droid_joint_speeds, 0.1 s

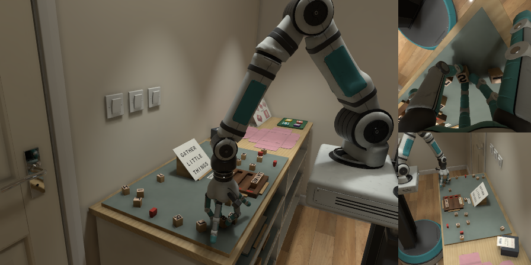R joints -31 29 128 -3 25 42, 398 197 48, -3 -5 -100, 99 -13 -2, 22, tips 0 -19 147, 110 -36 132, 10 13 146, -12 18 148, -109 -35 133. Torso joints 702. Base. Camera 122 889 566, 45 -84 -30, -88 -48 3

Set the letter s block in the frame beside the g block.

[0.16, -0.39, 0.15, 0.00, 0.24, -0.25, 0.95, 0.000, 0.000, 0.000, 0.000, 0.000, 0.000, 0.000, 0.000, 0.000, 0.000, 0.000, 0.000, 0.000, 0.000, 0.000, 0.000, 0.000, 0.000, 0.00]
